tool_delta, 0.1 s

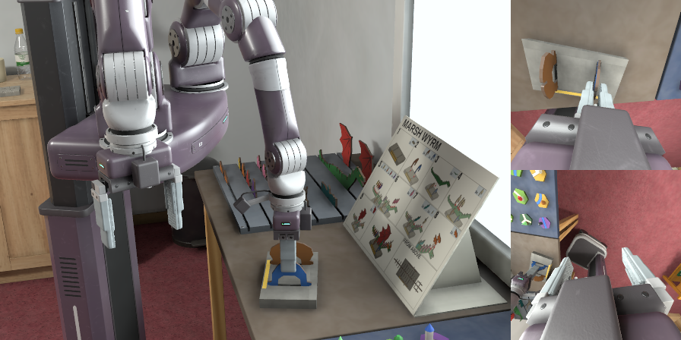R -181 432 931, 0 100 0, -85 0 -53, 94. L 40 664 1243, 0 100 0, -10 0 -100, 13. Base. Camera 719, -1 35 94, 100 4 0

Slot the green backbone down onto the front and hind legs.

R500500500500500500500 L501499468500500499500 B500500500
